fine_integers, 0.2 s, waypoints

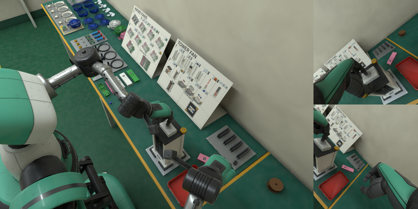R 453 -356 332, 0 0 -100, 97 25 0, 5, tips 15 33 125, 15 61 126, 7 43 74, -10 40 66, -21 39 60. L 456 -101 279, 1 -1 -100, -100 0 -1, 17, tips 15 -25 124, 15 -70 126, 7 -43 74, -10 -40 66, -22 -39 59. Base. Camera 214 -475 985, 31 53 -79, 84 -55 -4
45273,-35585,33235,-19173,-24867,-68,457,1489,3251,12482,1539,6089,12576,665,4327,7404,-981,4040,6638,-2117,3932,5961,45616,-10061,27860,-22187,22188,-182,1687,1506,-2463,12439,1516,-6953,12583,664,-4348,7383,-994,-4029,6579,-2151,-3902,5940,0,0,0

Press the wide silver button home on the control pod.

45340,-35564,33228,-19169,-24865,-61,460,1486,3233,12485,1537,6129,12587,662,4326,7355,-982,4039,6640,-2174,3941,5903,45426,-9462,29323,-22090,22286,16,962,1506,-2963,12339,1516,-6253,12483,660,-4352,7397,-977,-4036,6567,-2129,-3903,5943,-3,-3,-1
